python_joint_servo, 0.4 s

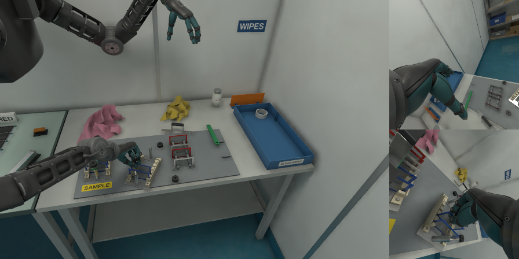R joints -8 54 -47 120 3 -29 -1, 346 -163 879, 41 -11 -90, 41 91 8, 0, tips 15 42 124, 24 53 125, 6 54 125, -10 42 59. L joints 46 15 -18 104 49 -98 -1, 567 96 1271, 1 -15 -99, -74 66 -10, 96, tips 15 12 123, 21 -106 124, 4 -106 125, -13 -107 122. Torso joints 520. Base. Camera 406 -808 1568, 20 75 -63, 98 -21 5
right.servo_j([-0.144, 0.951, -0.812, 2.099, 0.046, -0.498, -0.020])
right.gripper.move(0.000)
right.move_thumb(0.015, 0.042, 0.124)
right.move_index(0.024, 0.053, 0.125)
right.move_middle(0.006, 0.054, 0.125)
right.move_ring(-0.010, 0.042, 0.059)
left.servo_j([0.802, 0.262, -0.313, 1.820, 0.851, -1.716, -0.012])
left.gripper.move(0.096)
left.move_thumb(0.015, 0.012, 0.123)
left.move_index(0.021, -0.106, 0.124)
left.move_middle(0.004, -0.106, 0.125)
left.move_ring(-0.013, -0.107, 0.122)
torso.move(0.520)
base.move(0.000, 0.000, 0.000)

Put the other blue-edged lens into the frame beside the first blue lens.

right.servo_j([-0.145, 0.934, -0.817, 2.069, 0.036, -0.480, -0.024])
right.move_thumb(0.016, 0.049, 0.122)
right.move_index(0.023, 0.049, 0.124)
right.move_middle(0.006, 0.050, 0.123)
right.move_ring(-0.010, 0.041, 0.059)
